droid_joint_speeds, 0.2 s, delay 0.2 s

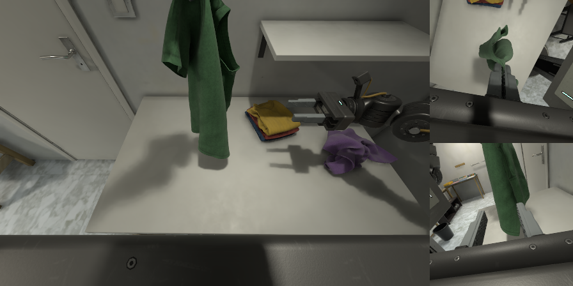R joints 100 74 -119 119 8 43 -98, 443 -219 279, 5 100 -5, 100 -5 -7, 50. L joints 154 7 -117 80 -61 66 -85, 463 35 517, 4 -26 -97, -99 -16 0, 3. Torso joints 667. Base. Head 0 54. Camera 123 0 573, 58 0 -81, 0 -100 0

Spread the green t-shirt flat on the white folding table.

[-0.03, 0.02, 0.00, 0.02, 0.05, -0.02, -0.05, 0.54, 0.00, 0.00, 0.00, 0.00, 0.00, 0.00, 0.00, 0.96, 0.000, 0.000, 0.000, 0.00, 0.00, 0.00]
